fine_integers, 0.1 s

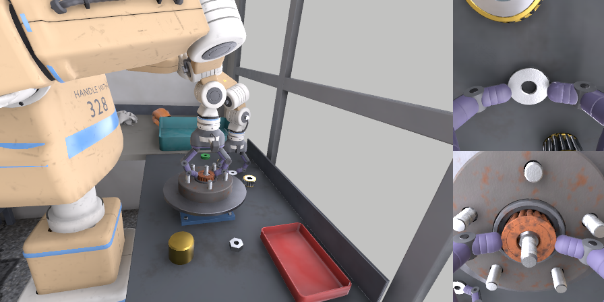R 342 5 103, 0 0 -100, -100 -2 0, 44, tips 0 -31 131, 0 30 131. L 482 194 1, 0 0 -100, 100 6 0, 30, tips 0 24 130, 0 -23 131. Base. Camera 233 -570 427, 25 89 -38, 97 -24 8
34177,475,10253,-22402,21976,12,4432,0,-3055,13065,0,3037,13098,48241,19424,142,21478,22904,-82,3031,0,2427,12978,0,-2264,13075,0,0,0

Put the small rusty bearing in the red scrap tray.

34140,464,10148,-22432,21980,28,2932,0,-2810,12912,0,2240,12797,48253,19404,167,21478,22918,-93,3672,0,2875,13028,0,-2717,13074,23,0,0
